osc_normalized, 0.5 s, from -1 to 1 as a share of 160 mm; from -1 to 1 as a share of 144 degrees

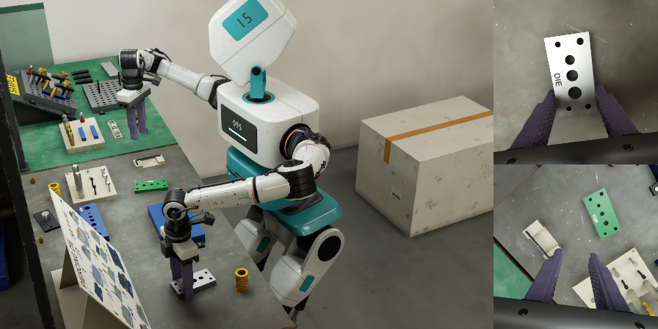R 350 -300 1018, 0 0 -100, 84 55 0, 40. L 516 296 864, 0 0 -100, 4 100 0, 56. Base. Camera 1066 1481 1994, -47 -73 -51, -84 55 -2

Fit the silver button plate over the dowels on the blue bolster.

[0.000, 0.000, 0.000, 0.000, 0.000, 0.000, 0.37, -0.006, -0.005, 0.050, 0.000, 0.000, 0.001, 0.29, 0.000, 0.000, 0.000]
